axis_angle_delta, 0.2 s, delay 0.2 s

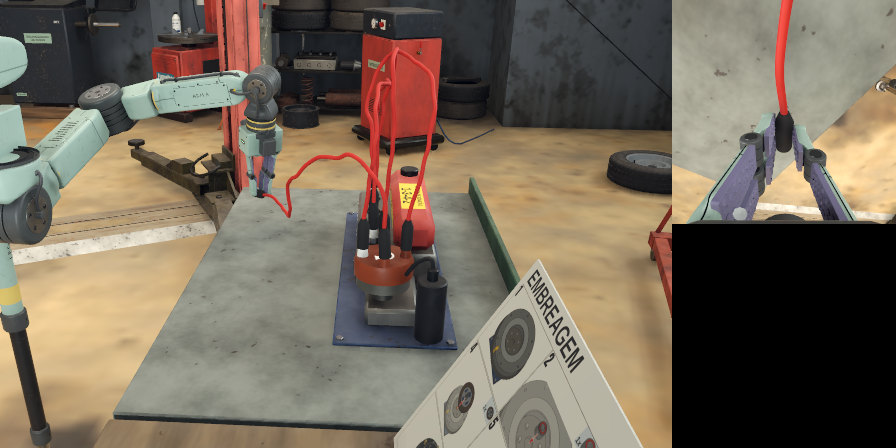R 619 347 89, -9 16 -98, -82 -57 -2, 17. Base. Camera 869 -1044 573, -5 92 -38, 100 6 1

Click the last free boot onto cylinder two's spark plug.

position: 4.8 -1.3 2.6; rotation: -0.77 -0.63 0.11 17.7; gripper: 0.0
